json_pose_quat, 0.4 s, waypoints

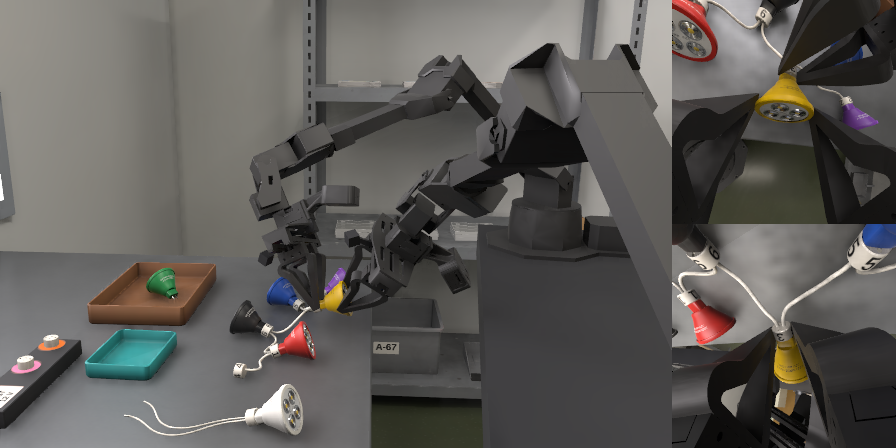R 403 -79 42, -45 28 -85, -5 -96 -29, 16. L 360 -80 51, 59 -13 -79, 12 -96 25, 48. Camera 214 706 355, 20 -95 -24, -98 -21 1
{"right": {"position": [0.403, -0.079, 0.042], "rotation": [0.148, -0.961, -0.012, 0.235], "gripper": 0.016}, "left": {"position": [0.360, -0.080, 0.051], "rotation": [0.101, 0.942, 0.095, 0.304], "gripper": 0.048}}

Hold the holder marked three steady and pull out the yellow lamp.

{"right": {"position": [0.402, -0.078, 0.042], "gripper": 0.006}, "left": {"position": [0.359, -0.079, 0.051], "gripper": 0.038}}
